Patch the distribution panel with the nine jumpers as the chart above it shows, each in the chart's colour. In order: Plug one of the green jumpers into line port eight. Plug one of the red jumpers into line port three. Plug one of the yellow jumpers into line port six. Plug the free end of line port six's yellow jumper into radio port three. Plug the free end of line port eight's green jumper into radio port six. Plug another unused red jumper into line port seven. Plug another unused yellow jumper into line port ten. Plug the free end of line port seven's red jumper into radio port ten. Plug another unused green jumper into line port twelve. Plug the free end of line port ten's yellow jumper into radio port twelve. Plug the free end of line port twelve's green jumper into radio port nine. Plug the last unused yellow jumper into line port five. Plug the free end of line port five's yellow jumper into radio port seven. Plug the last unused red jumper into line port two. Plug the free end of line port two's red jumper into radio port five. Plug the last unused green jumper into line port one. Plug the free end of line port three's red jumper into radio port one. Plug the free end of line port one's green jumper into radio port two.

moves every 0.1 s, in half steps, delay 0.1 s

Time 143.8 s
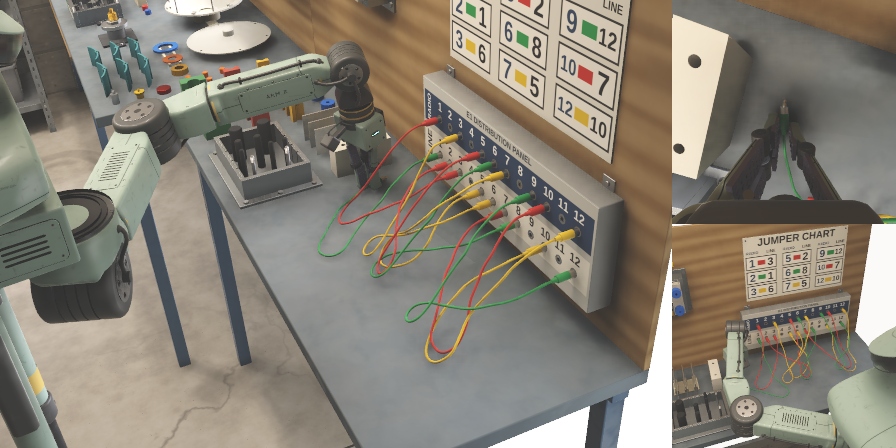C534 R500705585511599509562500422011e407659559

hold
hold
hold
hold
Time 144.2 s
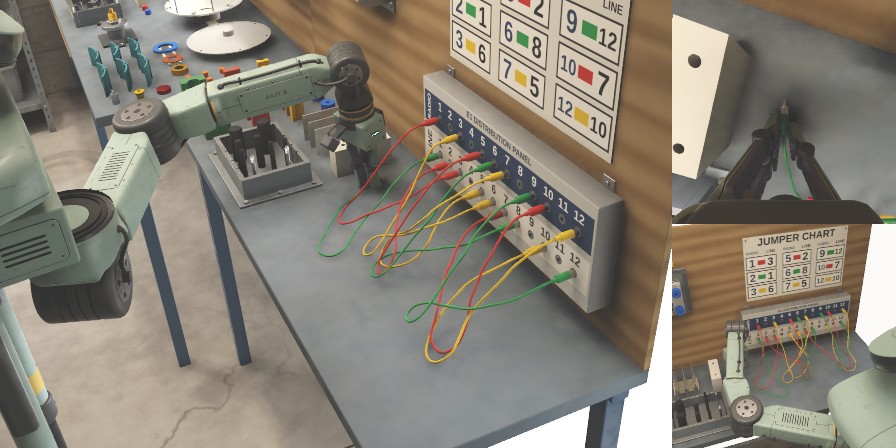C534 R500705585511599509562500422010e406659559

hold
R502470496
R500434496
R494404498e505446492
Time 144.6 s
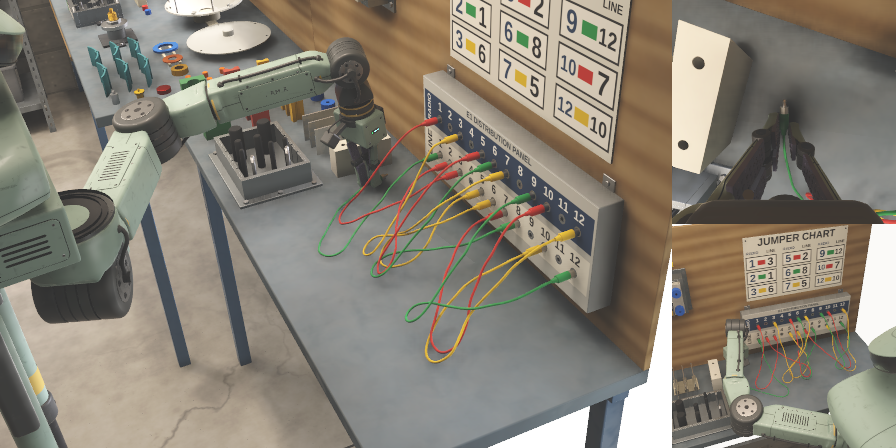C534 R500697585511599509562500421010e407656559

R490398497
R490394495
R493394491
R499398484e517442483
